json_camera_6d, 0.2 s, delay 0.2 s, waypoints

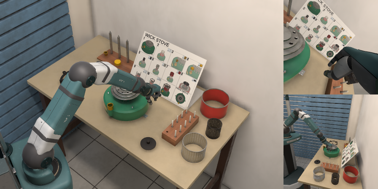R 58 31 1780, 4 68 73, 71 -54 46, 8, tips 15 30 125, 16 63 125, 7 43 74. Base. Camera 1427, 0 -71 -70
{"arm": {"position": [0.058, 0.031, 1.780], "rotation": [-0.707, -0.497, 0.503, 0.706, -0.538, 0.461], "gripper": 0.008, "thumb": [0.015, 0.030, 0.125], "index": [0.016, 0.063, 0.125], "middle": [0.007, 0.043, 0.074]}, "base": [0.000, 0.000, 0.000]}

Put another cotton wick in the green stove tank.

{"arm": {"position": [0.128, 0.101, 1.736], "rotation": [-0.583, -0.571, 0.577, 0.811, -0.453, 0.371], "gripper": 0.008, "thumb": [0.015, 0.030, 0.124], "index": [0.015, 0.063, 0.126], "middle": [0.007, 0.043, 0.074]}, "base": [0.000, 0.000, 0.000]}
